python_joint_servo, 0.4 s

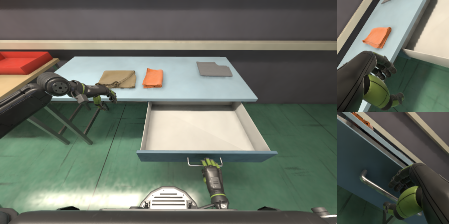R joints -8 53 -75 122 -75 -74 108, 269 -180 749, 61 1 -79, 79 0 61, 30, tips 15 24 124, 21 69 125, 4 70 125, -13 70 122, -27 72 109. L joints 62 70 -57 106 82 -58 -3, 504 303 972, 8 0 -100, -82 57 -7, 44, tips 15 -17 124, 21 -76 125, 4 -76 125, -13 -77 122, -28 -79 109. Torso joints 411. Base. Head 0 49. Camera 99 1 1377, 66 0 -75, 0 -100 0
right.servo_j([-0.142, 0.918, -1.303, 2.130, -1.308, -1.297, 1.888])
right.gripper.move(0.030)
right.move_thumb(0.015, 0.024, 0.124)
right.move_index(0.021, 0.069, 0.125)
right.move_middle(0.004, 0.070, 0.125)
right.move_ring(-0.013, 0.070, 0.122)
right.move_little(-0.027, 0.072, 0.109)
left.servo_j([1.077, 1.224, -0.993, 1.844, 1.429, -1.005, -0.058])
left.gripper.move(0.044)
left.move_thumb(0.015, -0.017, 0.124)
left.move_index(0.021, -0.076, 0.125)
left.move_middle(0.004, -0.076, 0.125)
left.move_ring(-0.013, -0.077, 0.122)
left.move_little(-0.028, -0.079, 0.109)
torso.move(0.411)
base.move(0.000, 0.000, 0.000)
head.move(0.001, 0.850)

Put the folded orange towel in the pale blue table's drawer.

right.servo_j([-0.160, 0.966, -1.290, 2.267, -1.225, -1.312, 1.786])
right.gripper.move(0.031)
right.move_ring(-0.013, 0.069, 0.122)
right.move_little(-0.027, 0.073, 0.109)
left.move_index(0.021, -0.075, 0.126)
head.move(0.003, 0.850)
